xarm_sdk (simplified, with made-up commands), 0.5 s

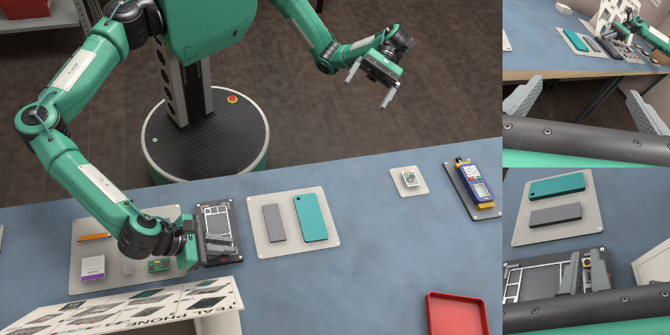R 741 -374 857, 36 75 -55, 90 -44 0, 12. L 615 175 914, 36 -92 -19, -85 -40 34, 110. Base. Camera 1087 -582 1755, -45 35 -82, 60 80 2
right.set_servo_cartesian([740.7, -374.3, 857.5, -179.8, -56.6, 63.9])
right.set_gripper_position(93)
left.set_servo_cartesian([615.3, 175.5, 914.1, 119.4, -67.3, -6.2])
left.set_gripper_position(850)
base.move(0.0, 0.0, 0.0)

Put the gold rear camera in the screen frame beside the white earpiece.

right.set_servo_cartesian([741.0, -374.2, 854.2, -179.7, -56.6, 63.3])
right.set_gripper_position(170)
left.set_servo_cartesian([615.4, 175.4, 914.1, 119.3, -67.4, -6.1])
base.move(0.0, 0.1, 0.0)
